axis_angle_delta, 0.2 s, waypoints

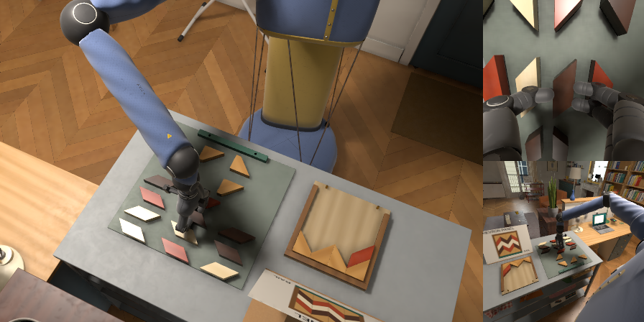R 777 -284 28, 1 0 -100, -97 26 -1, 29, tips 0 -27 158, 15 25 160, -15 25 160. Camera 1303 -52 1411, -48 -7 -88, -18 98 2

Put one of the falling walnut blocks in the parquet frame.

position: 0.0 0.0 0.6; gripper: 1.4; thumb: 0.0 0.2 -0.1; index: 0.0 -0.2 -0.1; middle: 0.0 -0.1 -0.1
